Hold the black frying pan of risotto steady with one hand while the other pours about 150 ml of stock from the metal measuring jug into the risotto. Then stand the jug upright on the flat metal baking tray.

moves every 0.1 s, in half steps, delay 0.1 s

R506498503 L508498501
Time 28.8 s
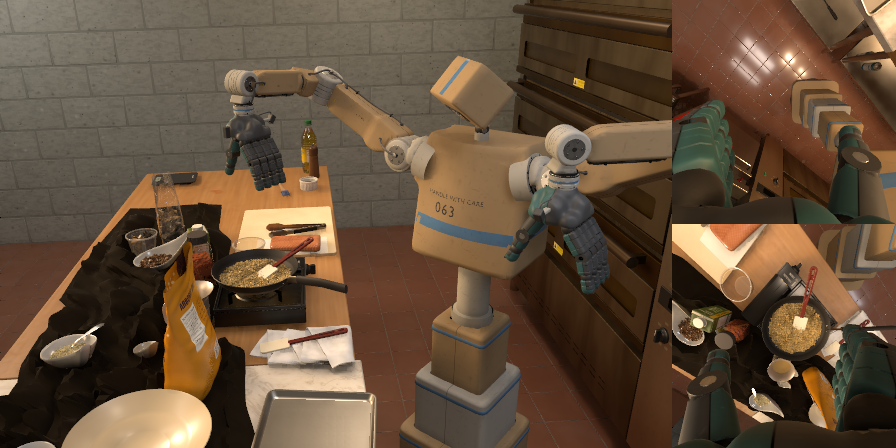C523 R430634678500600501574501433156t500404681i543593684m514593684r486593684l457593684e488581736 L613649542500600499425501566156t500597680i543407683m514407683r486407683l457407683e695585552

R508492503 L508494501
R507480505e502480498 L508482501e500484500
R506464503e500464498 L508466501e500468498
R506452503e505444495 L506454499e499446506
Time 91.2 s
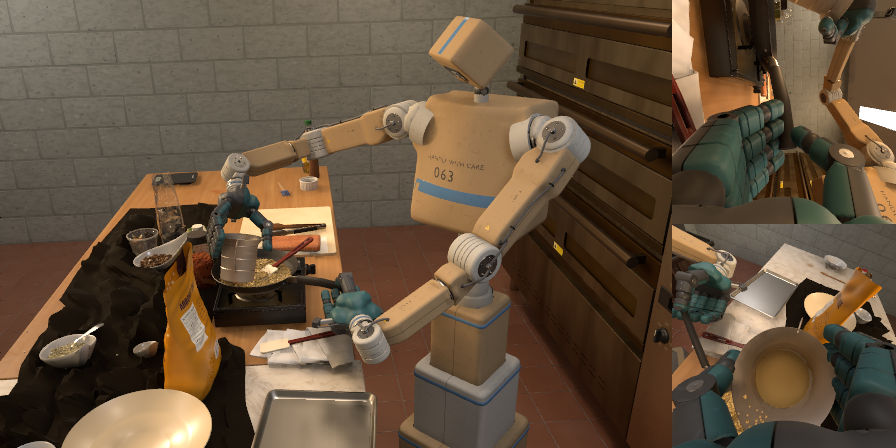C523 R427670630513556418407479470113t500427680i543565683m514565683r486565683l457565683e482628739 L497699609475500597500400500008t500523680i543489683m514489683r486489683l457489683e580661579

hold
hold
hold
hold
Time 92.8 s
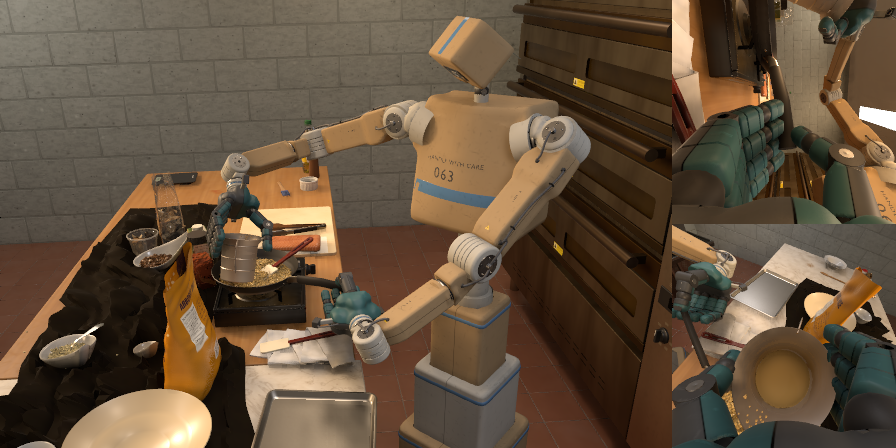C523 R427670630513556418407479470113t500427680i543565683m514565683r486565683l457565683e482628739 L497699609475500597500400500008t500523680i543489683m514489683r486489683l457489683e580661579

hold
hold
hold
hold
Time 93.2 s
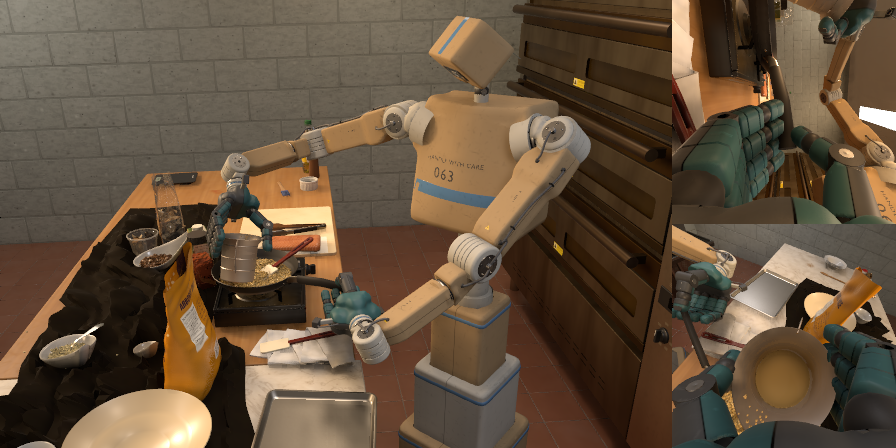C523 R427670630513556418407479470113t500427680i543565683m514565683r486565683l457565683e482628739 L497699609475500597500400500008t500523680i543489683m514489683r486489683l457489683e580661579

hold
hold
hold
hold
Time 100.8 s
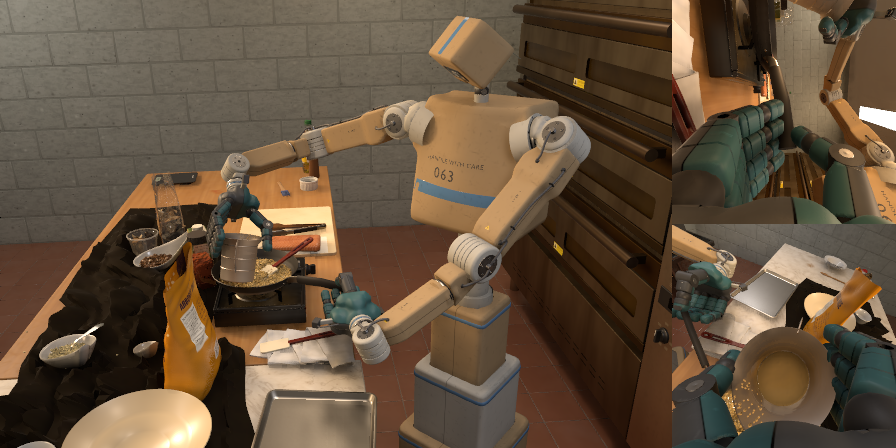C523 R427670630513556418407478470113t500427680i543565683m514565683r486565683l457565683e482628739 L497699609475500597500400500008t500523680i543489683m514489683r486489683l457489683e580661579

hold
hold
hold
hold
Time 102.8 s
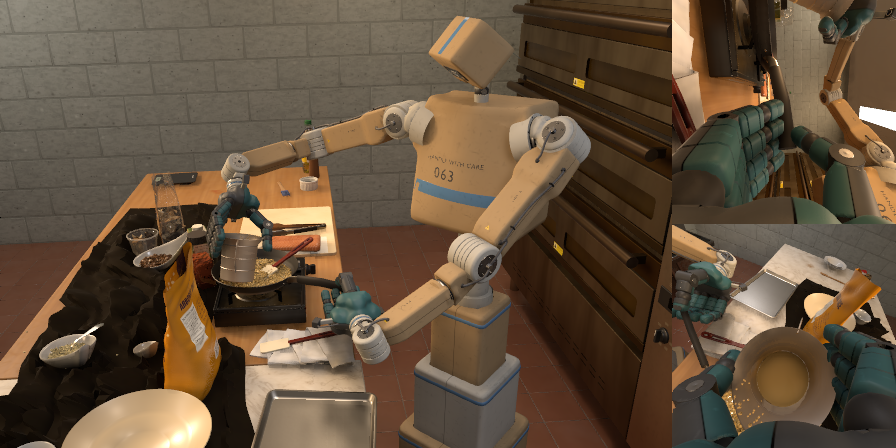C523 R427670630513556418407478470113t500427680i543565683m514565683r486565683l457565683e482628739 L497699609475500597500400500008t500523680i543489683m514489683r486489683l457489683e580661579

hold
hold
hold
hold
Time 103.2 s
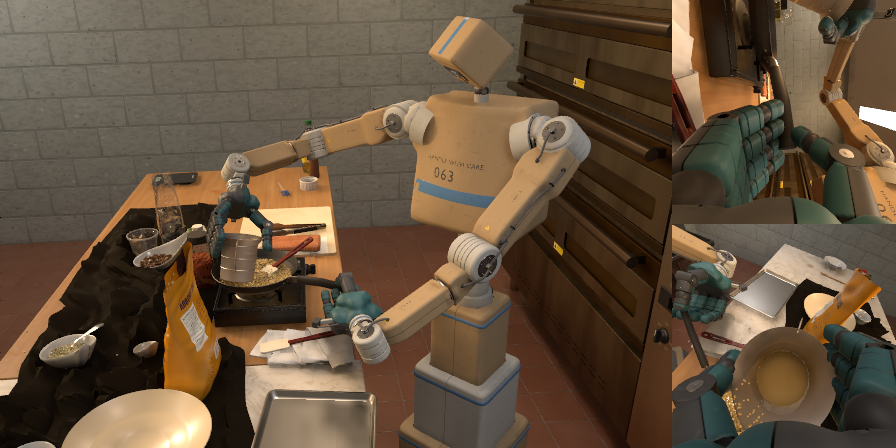C523 R427670630513556418407478470113t500427680i543565683m514565683r486565683l457565683e482628739 L497699609475500597500400500008t500523680i543489683m514489683r486489683l457489683e580661579

hold
hold
hold
hold
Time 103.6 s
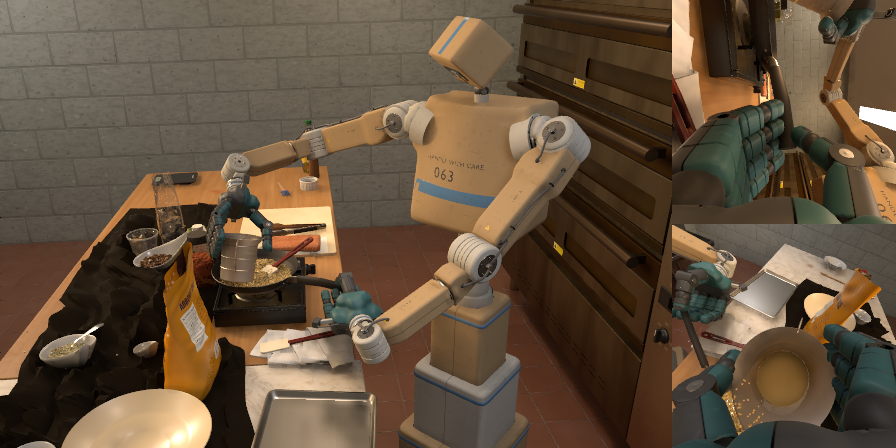C523 R427670630513556418407478470113t500427680i543565683m514565683r486565683l457565683e482628739 L497699609475500597500400500008t500523680i543489683m514489683r486489683l457489683e580661579

hold
hold
hold
hold
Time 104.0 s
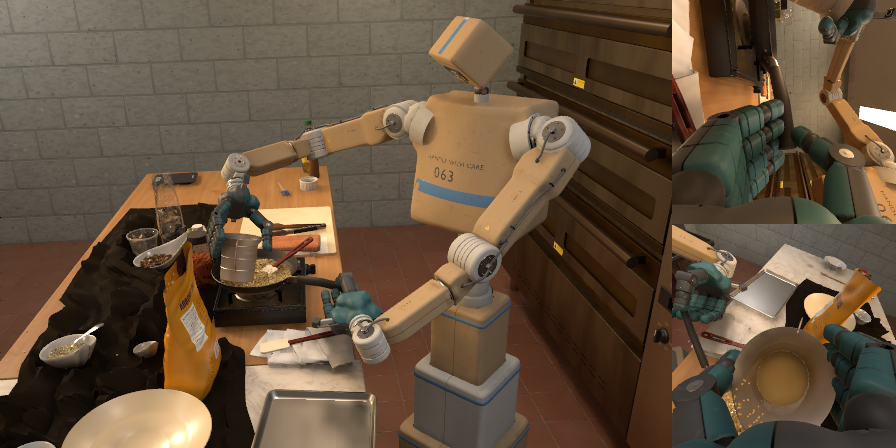C523 R427670630513556418407478470113t500427680i543565683m514565683r486565683l457565683e482628739 L497699609475500597500400500008t500523680i543489683m514489683r486489683l457489683e580661579

hold
hold
hold
hold
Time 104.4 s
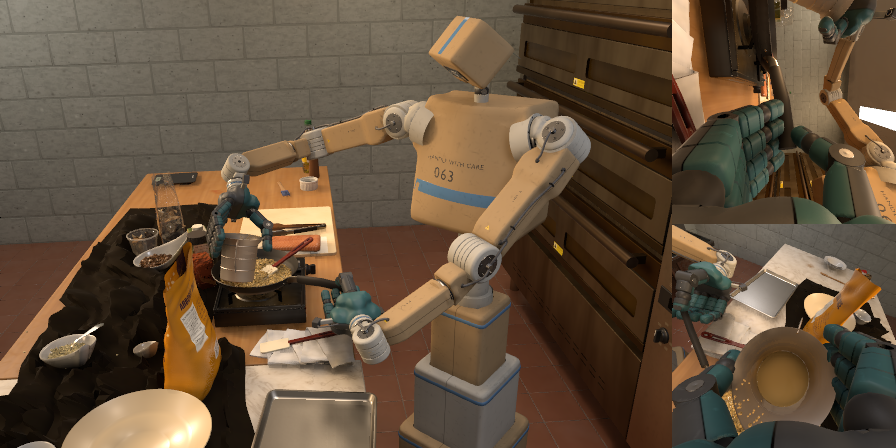C523 R427670630513556418407478470113t500427680i543565683m514565683r486565683l457565683e482628739 L497699609475500597500400500008t500523680i543489683m514489683r486489683l457489683e580661579

hold
hold
hold
hold
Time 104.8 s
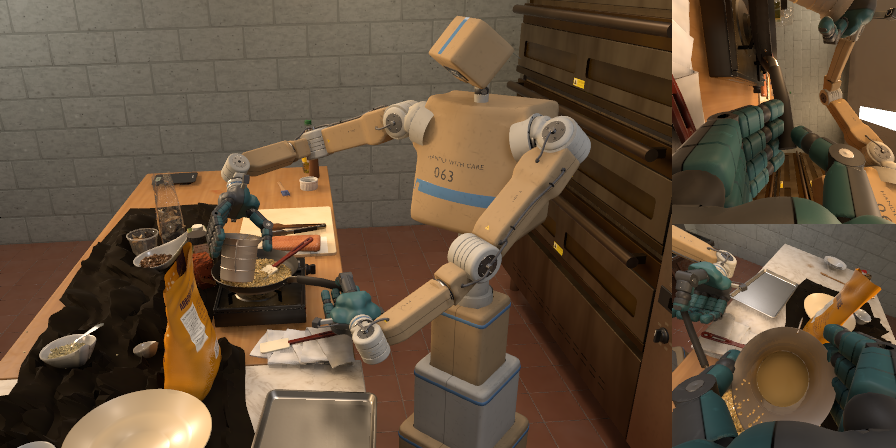C523 R427670630513556418407478470113t500427680i543565683m514565683r486565683l457565683e482628739 L497699609475500597500400500008t500523680i543489683m514489683r486489683l457489683e580661579

hold
hold
hold
hold
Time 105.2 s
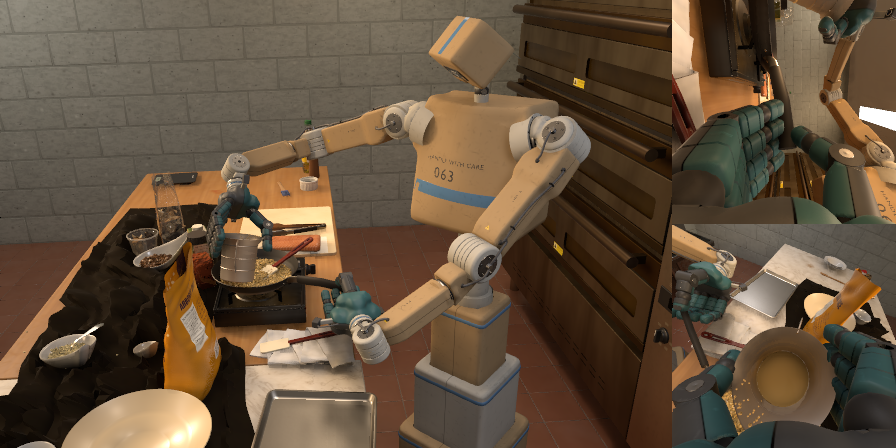C523 R427670630513556418407478470113t500427680i543565683m514565683r486565683l457565683e482628739 L497699609475500597500400500008t500523680i543489683m514489683r486489683l457489683e580661579

hold
hold
hold
hold
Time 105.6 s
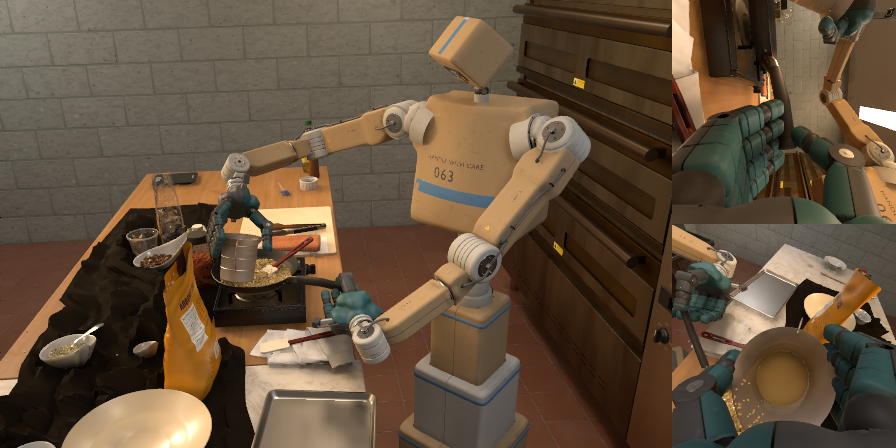C523 R427670630513556418407478470113t500427680i543565683m514565683r486565683l457565683e482628739 L497699609475500597500400500008t500523680i543489683m514489683r486489683l457489683e580661579

hold
hold
hold
hold
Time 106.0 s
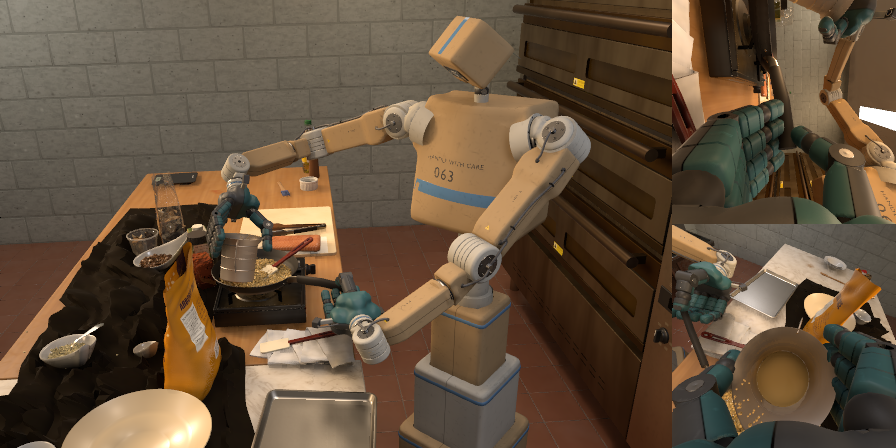C523 R427670630513556418407478470113t500427680i543565683m514565683r486565683l457565683e482628739 L497699609475500597500400500008t500523680i543489683m514489683r486489683l457489683e580661579

hold
hold
hold
hold
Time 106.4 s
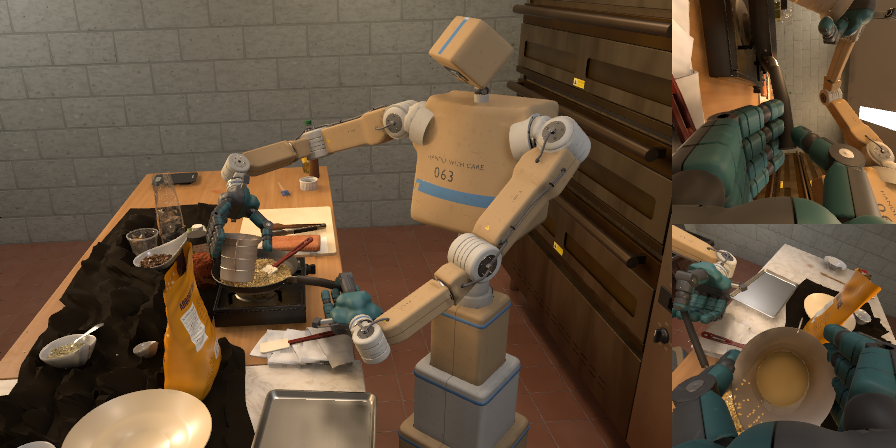C523 R427670630513556418407478470113t500427680i543565683m514565683r486565683l457565683e482628739 L497699609475500597500400500008t500523680i543489683m514489683r486489683l457489683e580661579

hold
hold
hold
hold
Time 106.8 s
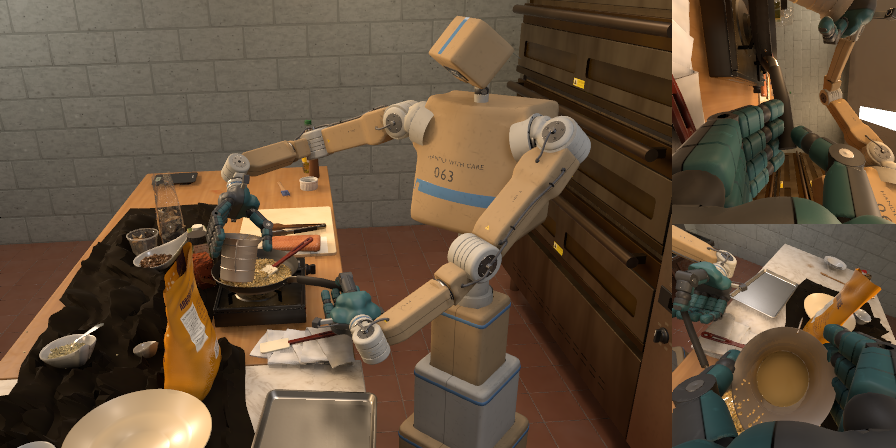C523 R427670630513556418407478470113t500427680i543565683m514565683r486565683l457565683e482628739 L497699609475500597500400500008t500523680i543489683m514489683r486489683l457489683e580661579

hold
hold
hold
hold
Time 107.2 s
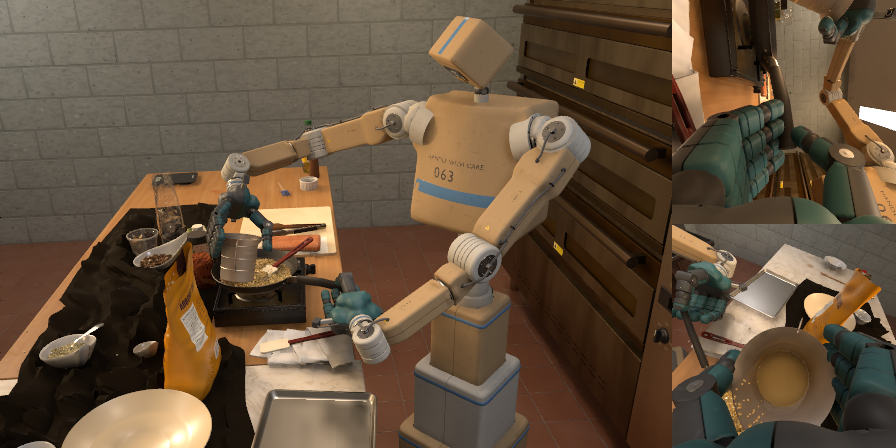C523 R427670630513556418407478470113t500427680i543565683m514565683r486565683l457565683e482628739 L497699609475500597500400500008t500523680i543489683m514489683r486489683l457489683e580661579

hold
hold
hold
hold
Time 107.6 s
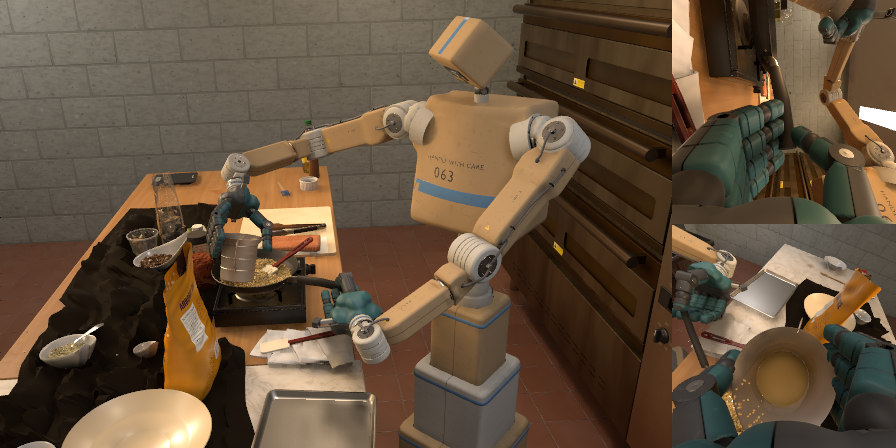C523 R427670630513556418407478470113t500427680i543565683m514565683r486565683l457565683e482628739 L497699609475500597500400500008t500523680i543489683m514489683r486489683l457489683e580661579

hold
hold
hold
hold
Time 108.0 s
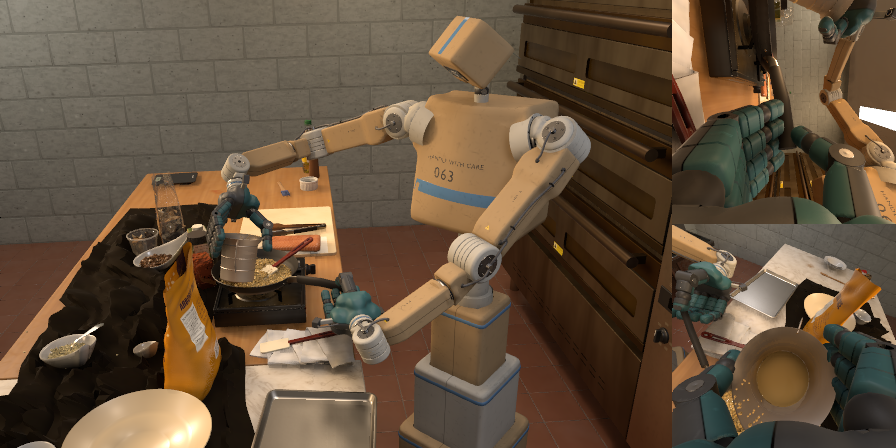C523 R427670630513556418407478470113t500427680i543565683m514565683r486565683l457565683e482628739 L497699609475500597500400500008t500523680i543489683m514489683r486489683l457489683e580661579

hold
hold
hold
hold
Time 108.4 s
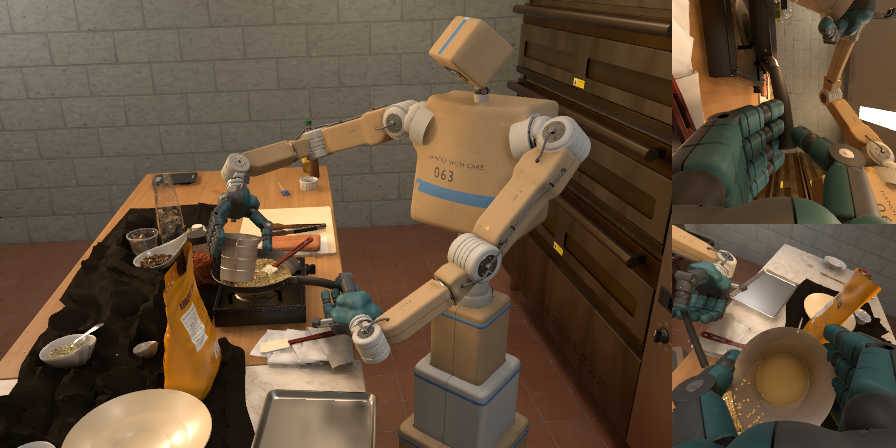C523 R427670630513556418407478470113t500427680i543565683m514565683r486565683l457565683e482628739 L497699609475500597500400500008t500523680i543489683m514489683r486489683l457489683e580661579

hold
hold
hold
hold
